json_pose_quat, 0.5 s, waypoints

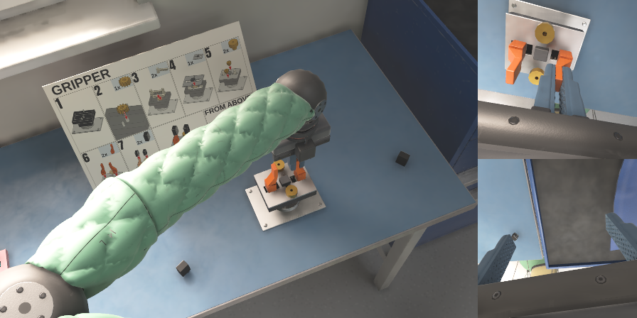R 772 -356 365, 0 0 -100, 0 -100 0, 110. L 660 122 146, 0 0 -100, -14 -99 0, 7. Camera 258 396 969, 49 -19 -85, -48 -87 -8
{"right": {"position": [0.772, -0.356, 0.365], "rotation": [0.000, 1.000, -0.001, 0.000], "gripper": 0.110}, "left": {"position": [0.660, 0.122, 0.146], "rotation": [0.001, -0.998, 0.068, -0.001], "gripper": 0.007}}

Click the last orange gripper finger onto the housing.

{"right": {"position": [0.774, -0.356, 0.363], "rotation": [0.000, 1.000, -0.001, -0.002]}, "left": {"position": [0.660, 0.122, 0.144], "rotation": [0.001, -0.998, 0.068, 0.000], "gripper": 0.000}}
